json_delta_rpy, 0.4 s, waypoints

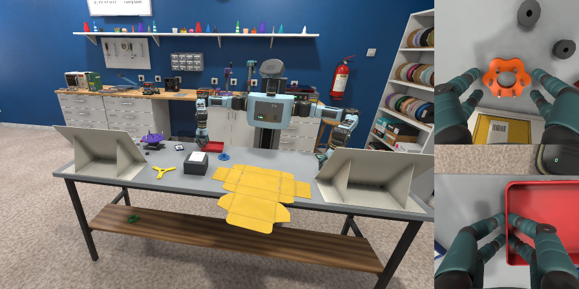R 369 -403 20, 0 0 -100, -18 98 0, 0, tips 19 -7 130, 19 7 131, -19 7 131, -19 -7 131. L 436 401 26, 0 0 -100, -35 94 0, 73, tips 18 44 131, 19 -45 131, -19 -45 131, -19 46 131. Base. Camera 1596 109 637, -86 -28 -42, -32 95 2

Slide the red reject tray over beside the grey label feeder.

{"right": {"position": {"x": -0.5, "y": 0.2, "z": 0.1}, "rotation": {"roll": -0.1, "pitch": 0.0, "yaw": 0.0}, "thumb": {"thumb_x": 0.0, "thumb_y": 10.2, "thumb_z": -4.5}, "index": {"index_x": 0.0, "index_y": -18.1, "index_z": -9.8}, "middle": {"middle_x": 0.0, "middle_y": -18.6, "middle_z": -10.6}, "ring": {"ring_x": 0.0, "ring_y": 18.0, "ring_z": -9.8}}, "left": {"position": {"x": -0.6, "y": -0.4, "z": 36.6}, "rotation": {"roll": 0.0, "pitch": 0.1, "yaw": 0.0}, "grip": 0.61, "thumb": {"thumb_x": 0.6, "thumb_y": -1.9, "thumb_z": 0.0}, "index": {"index_x": 0.0, "index_y": 2.7, "index_z": 0.0}, "middle": {"middle_x": 0.0, "middle_y": 2.6, "middle_z": 0.0}, "ring": {"ring_x": 0.0, "ring_y": -3.0, "ring_z": 0.0}}}
